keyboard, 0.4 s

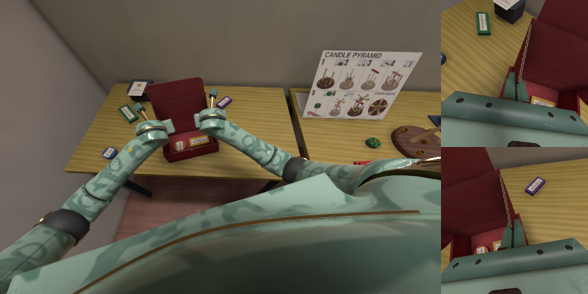R -49 477 419, -13 68 72, 98 0 18, 2. L -245 483 369, -27 69 67, 93 0 37, 2. Base. Camera 1416, 0 87 49, 100 0 0

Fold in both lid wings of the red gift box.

R> d5 f15 s13 i12 j4 x2 L> d3 f15 s15 i12 j3 x1
